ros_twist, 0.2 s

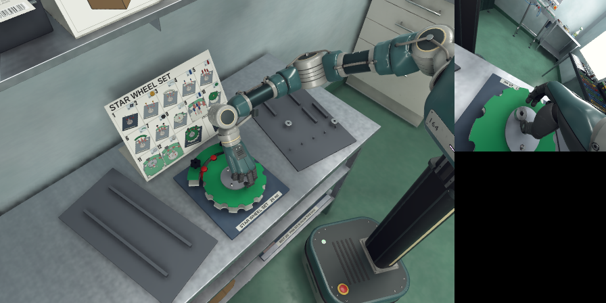R 530 -170 871, 1 0 -100, -34 94 0, 37, tips 15 20 124, 23 72 125, 6 73 125, -10 41 66, -21 38 59. Base. Camera 719 400 1812, -14 -58 -80, -98 22 1

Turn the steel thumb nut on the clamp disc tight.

twist: {linear: {x: 0.004, y: 0.001, z: -0.002}, angular: {x: 0.00, y: 0.00, z: 0.00}}
gripper: {position: 0.035}
thumb: {thumb_x: -0.001, thumb_y: 0.005, thumb_z: 0.001}
index: {index_x: 0.000, index_y: 0.000, index_z: 0.000}
middle: {middle_x: 0.000, middle_y: 0.000, middle_z: 0.000}
ring: {ring_x: 0.000, ring_y: 0.000, ring_z: 0.000}
little: {little_x: 0.000, little_y: 0.000, little_z: 0.000}
cmd_vel: {linear: {x: 0.000, y: 0.000}, angular: {z: 0.00}}
